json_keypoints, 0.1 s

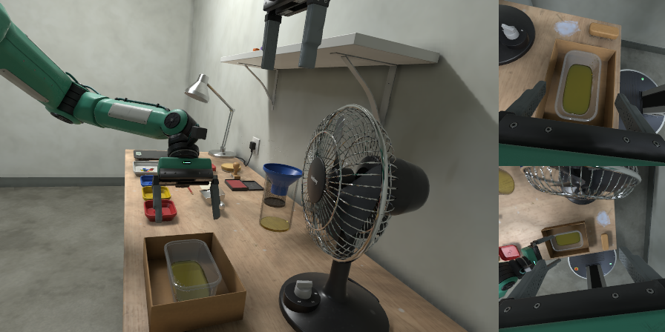R 577 23 449, 0 0 -100, 0 -100 0, 110. L 481 163 141, 0 -67 -74, -100 -1 0, 106. Camera 359 -389 400, 39 89 -25, 92 -37 12
{"right": {"points": [577.4, 22.9, 568.9, 577.2, 87.6, 448.8, 577.2, -42.4, 449.0]}, "left": {"points": [480.5, 244.0, 229.6, 418.1, 163.1, 140.6, 544.0, 163.7, 140.8]}}

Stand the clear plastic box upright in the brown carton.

{"right": {"points": [577.2, 22.5, 569.0, 577.1, 87.4, 448.9, 577.1, -42.6, 449.0]}, "left": {"points": [480.4, 253.9, 249.3, 417.6, 172.9, 160.6, 543.6, 173.3, 160.6]}}
